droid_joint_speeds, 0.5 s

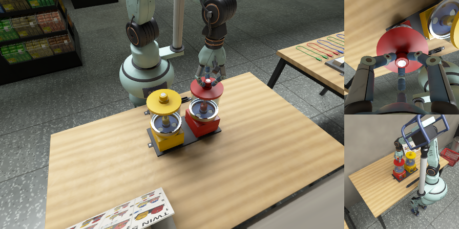R joints -22 5 118 -3 51 168, 357 143 298, 0 1 -100, -81 -58 -1, 29, tips 0 -22 145, 20 11 146, -20 11 146. Torso joints 291. Base. Camera 793 -185 718, -61 24 -76, 39 92 -3

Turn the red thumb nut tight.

[0.00, 0.00, 0.00, 0.00, 0.00, -0.56, 0.66, 0.000, -0.024, 0.003, 0.018, 0.010, 0.001, -0.019, 0.011, 0.002, 0.000, 0.000, 0.000, 0.000]
